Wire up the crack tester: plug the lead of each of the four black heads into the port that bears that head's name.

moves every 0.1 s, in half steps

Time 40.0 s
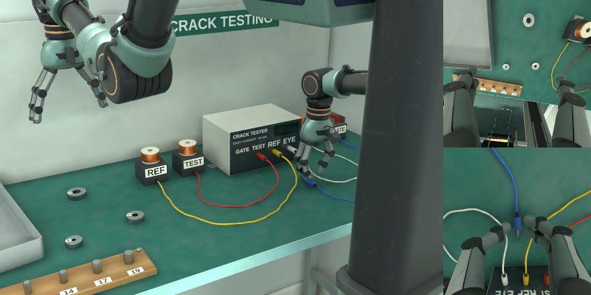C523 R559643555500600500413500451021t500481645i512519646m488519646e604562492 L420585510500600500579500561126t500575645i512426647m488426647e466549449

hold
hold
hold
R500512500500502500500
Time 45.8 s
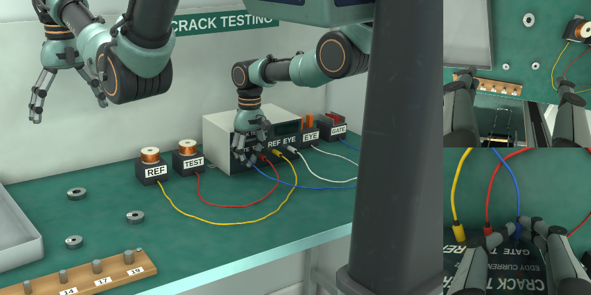C523 R518641568501600498418500442006t500489644i512512646m488512646e564556510 L420585510500600500579500561126t500575645i512426647m488426647e466549449

hold
R495496510m500484493
R489496518
R486494524
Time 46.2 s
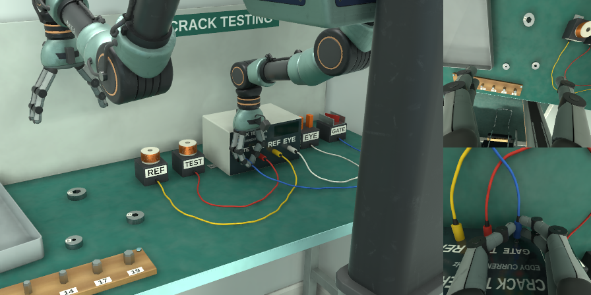C523 R518641569502600497418500442006t500489644i512512646m488512646e562555511 L420584509500600500579500561126t500575645i512426647m488426647e466549449

R485492528
R485494531
R486496524
R489494518504502502500
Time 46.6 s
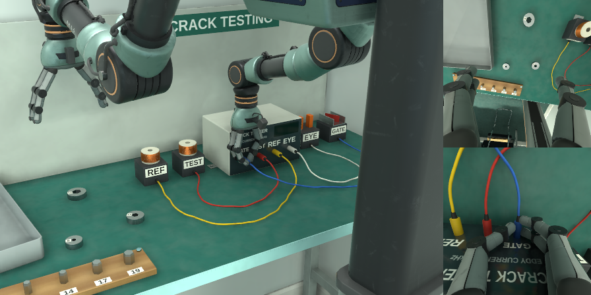C523 R517641571502600496418500442006t500489644i512512646m488512646e560553515 L420585510500600500579500561126t500575645i512426647m488426647e466549449

hold
hold
hold
R494494511
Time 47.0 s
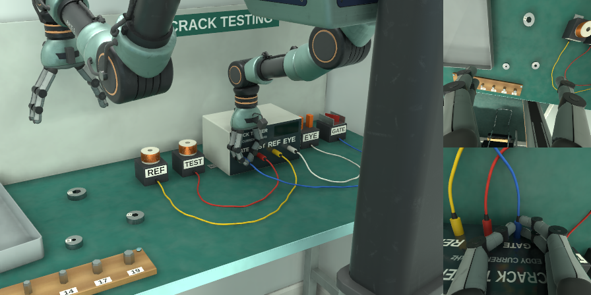C523 R517641571502600497418500443005t500489644i512512646m488512646e560553515 L420585509500600500579500561126t500575645i512426647m488426647e466549449

R498496504
R500496500
R500496497
R500496497501500501500
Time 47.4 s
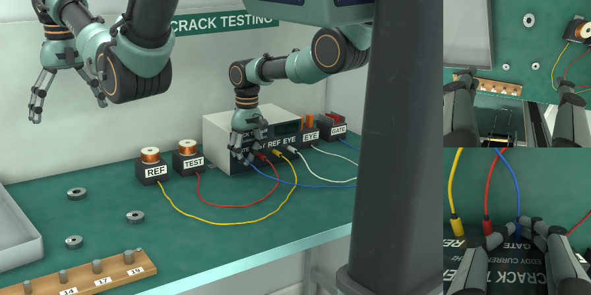C523 R517641571501600498418500443005t500489644i512511646m488512646e561554513 L420585510500600500579500561126t500575645i512426647m488426647e466549449

hold
hold
Rt500514493i500488495m500487495
R500496500t500500498i500501499m500500498
R501494499t500483502i500516501m500515501
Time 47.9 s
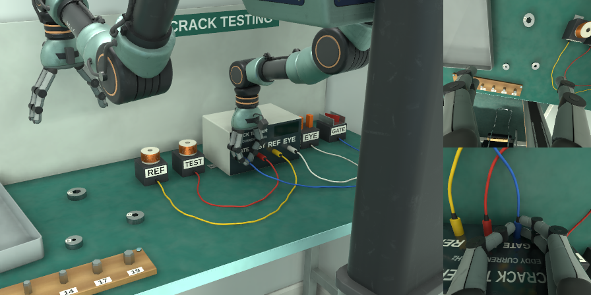C523 R517641571501600498418500443007t500488644i512512646m488513646e562555512 L420585510500600500579500561126t500575645i512426647m488426647e466549449

R502488496t500478502i500521501m500520501
R505478493t500479502i500520501m500519501
R506468489t500489500i500511500m500510500
R511456482t500496500i500504500
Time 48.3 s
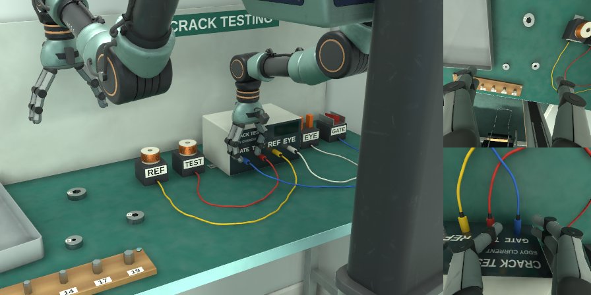C523 R517636570501600499418500443050t500466646i512533647m488532647e564556510 L420585510500600500579500561126t500575645i512426647m488426647e466549449

R515444472
R523436460
R529436449
R534446439
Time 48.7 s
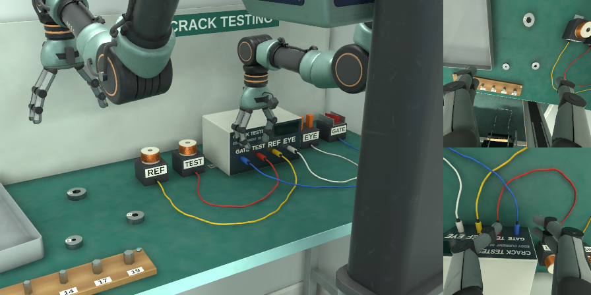C523 R522623561501600499418500443051t500465646i512533647m488533647e570561500 L420585510500600500579500561126t500575645i512426647m488426647e466549449

R537450434
R535460438
R531470445
R524480456
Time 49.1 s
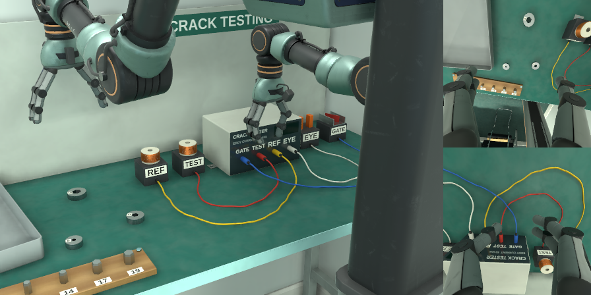C523 R529615548501600499418500443051t500465646i512533647m488533647e577564487 L420585510500600500579500561126t500575645i512426647m488426647e466549449

R517486468
R512490481
R508494488
hold
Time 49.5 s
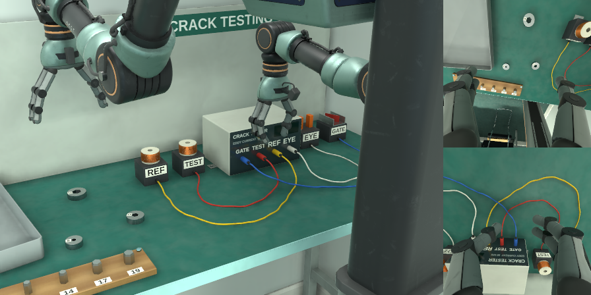C523 R531613545501600499418500443051t500465646i512533647m488533647e579565482 L420585510500600500579500561126t500575645i512426647m488426647e466549449

hold
hold
hold
hold
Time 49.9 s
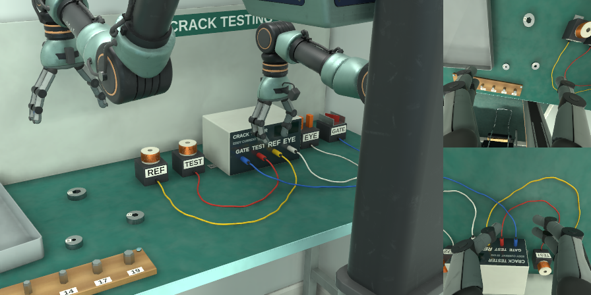C523 R531613544501600499418500443051t500465646i512533647m488533647e579565482 L420585510500600500579500561126t500575645i512426647m488426647e466549449

hold
hold
hold
hold
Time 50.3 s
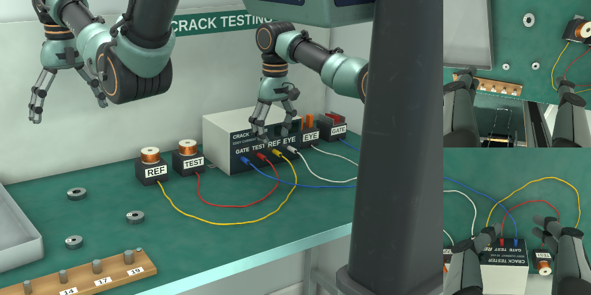C523 R531613544501600498418500443051t500465646i512533647m488533647e579565482 L420585510500600500579500561126t500575645i512426647m488426647e466549449

done
